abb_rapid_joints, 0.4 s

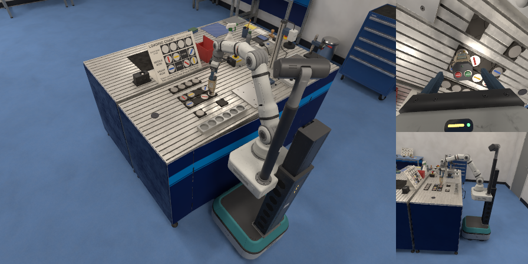R joints 8 32 78 4 66 -44, 676 -73 1076, 8 6 -100, -57 82 0, 91. Torso joints 500. Base. Camera -477 921 2071, 55 -42 -72, -58 -82 3
MoveAbsJ [8.1,31.7,78.4,4.1,65.8,-44.3], vmax, fine, tool0;
g_MoveTo 91.5;
Set_torso [500.3];
Set_base [0.0,0.0,0.0];

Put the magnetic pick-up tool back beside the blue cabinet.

MoveAbsJ [15.6,25.9,97.2,33.2,43.1,-71.9], vmax, fine, tool0;
g_MoveTo 91.7;
Set_base [0.1,0.0,0.0];
